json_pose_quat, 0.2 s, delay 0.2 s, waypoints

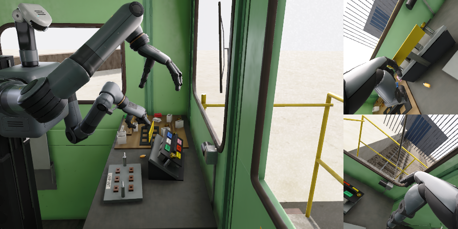R 562 -152 429, 0 0 -100, 100 0 0, 96, tips 17 -13 122, 29 106 123, 6 107 125, -18 107 121. L 433 168 152, 4 33 -94, -100 -4 -5, 12, tips 17 -27 108, 26 -66 109, 6 -43 75, -13 -40 67. Base. Camera 655 -1095 639, -5 95 -31, 100 6 1
{"right": {"position": [0.562, -0.152, 0.429], "rotation": [0.000, -0.707, -0.707, 0.000], "gripper": 0.096, "thumb": [0.017, -0.013, 0.122], "index": [0.029, 0.106, 0.123], "middle": [0.006, 0.107, 0.125], "ring": [-0.018, 0.107, 0.121]}, "left": {"position": [0.433, 0.168, 0.152], "rotation": [0.134, -0.713, 0.681, 0.100], "gripper": 0.012, "thumb": [0.017, -0.027, 0.108], "index": [0.026, -0.066, 0.109], "middle": [0.006, -0.043, 0.075], "ring": [-0.013, -0.040, 0.067]}, "base": [0.000, 0.000, 0.000]}

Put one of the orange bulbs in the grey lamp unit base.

{"left": {"position": [0.428, 0.168, 0.123], "rotation": [0.221, -0.602, 0.759, 0.115], "thumb": [0.017, -0.026, 0.108], "index": [0.026, -0.067, 0.109], "ring": [-0.013, -0.041, 0.067]}, "base": [0.000, 0.000, -0.001]}
